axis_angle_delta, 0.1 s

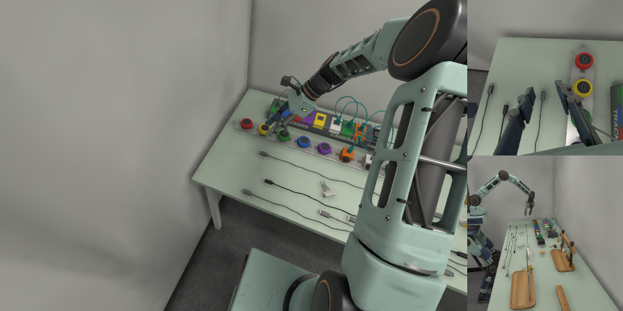R 541 241 148, -17 49 -86, 94 34 1, 44. Base. Camera -13 163 724, 53 22 -82, 38 -92 0

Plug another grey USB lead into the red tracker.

position: -1.1 -0.5 -1.8; rotation: 0.70 0.21 -0.68 9.7
base: 0.0 0.0 0.0
